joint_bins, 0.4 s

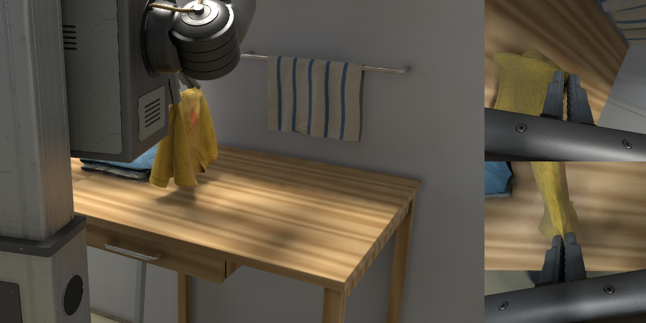R joints 127 6 -106 136 -69 11 36, 382 -96 246, 23 -11 -97, 1 -99 11, 3. L joints 102 9 -95 102 -55 -14 9, 548 -92 245, 36 -51 -78, 0 -84 55, 6. Torso joints 689. Base. Camera -862 -531 524, 93 21 -31, 22 -97 3

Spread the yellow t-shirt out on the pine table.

128 128 128 128 128 128 128 1 128 128 128 128 128 128 128 17 128 128 128 127
